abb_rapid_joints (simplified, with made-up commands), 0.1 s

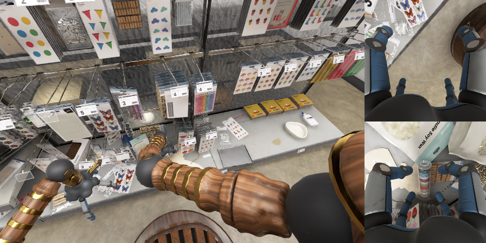R joints -51 57 119 54 -77 -38 1, 696 -51 251, 19 -8 -98, 94 -28 20, 94, tips 0 -56 179, 57 0 178, 0 57 178, -57 0 178. L joints -84 -47 65 125 42 -97 125, 438 344 483, 0 0 -100, 0 -100 0, 195, tips 0 110 179, 110 0 179, 0 -110 179, -110 0 179. Torso joints 86. Camera 108 -16 1325, 61 -16 -78, -26 -97 0
T_ROB_R: MoveAbsJ [-51.4,57.3,119.0,54.2,-76.7,-38.0,1.2], v10, fine, tool0;
T_ROB_R: g_MoveTo 93.5;
T_ROB_R: Set_thumb [0.0,-56.0,178.7];
T_ROB_R: Set_index [57.1,0.0,178.4];
T_ROB_R: Set_middle [0.0,57.1,178.4];
T_ROB_R: Set_ring [-57.1,0.0,178.4];
T_ROB_L: MoveAbsJ [-83.6,-46.9,64.5,124.6,41.6,-97.4,125.1], v10, fine, tool0;
T_ROB_L: g_MoveTo 195.4;
T_ROB_L: Set_thumb [0.0,109.8,178.8];
T_ROB_L: Set_index [109.8,0.0,178.8];
T_ROB_L: Set_middle [0.0,-109.7,178.9];
T_ROB_L: Set_ring [-109.8,0.0,178.8];
Set_torso [85.7];

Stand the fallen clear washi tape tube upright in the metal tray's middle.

T_ROB_R: MoveAbsJ [-46.8,54.1,115.7,45.7,-79.9,-38.1,6.8], v400, fine, tool0;
T_ROB_R: g_MoveTo 89.9;
T_ROB_R: Set_thumb [0.0,-54.5,178.7];
T_ROB_R: Set_index [55.4,0.0,178.4];
T_ROB_R: Set_middle [0.0,55.4,178.4];
T_ROB_R: Set_ring [-55.4,0.0,178.4];
